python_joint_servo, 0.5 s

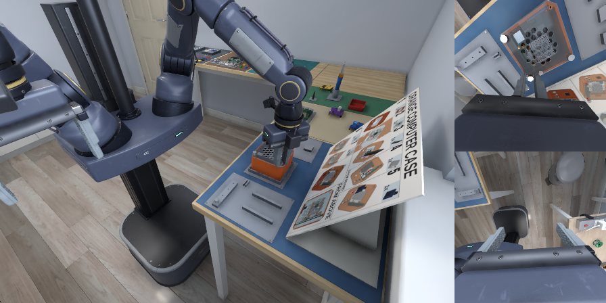R joints 5 1 2 108 -21 72 4, 363 -300 273, 0 0 -100, 0 -100 0, 110. L joints -38 62 -50 82 29 54 137, 545 129 83, 0 0 -100, 53 85 0, 16. Torso joints 532. Base. Camera 716 -312 484, -50 60 -62, 78 62 -4
right.servo_j([0.090, 0.014, 0.035, 1.877, -0.369, 1.251, 0.064])
right.gripper.move(0.110)
left.servo_j([-0.664, 1.081, -0.874, 1.438, 0.501, 0.945, 2.393])
left.gripper.move(0.016)
torso.move(0.532)
base.move(0.000, 0.000, 0.000)

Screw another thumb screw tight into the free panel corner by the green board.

left.servo_j([-0.717, 1.146, -0.997, 1.439, 0.647, 0.991, 2.915])
left.gripper.move(0.007)
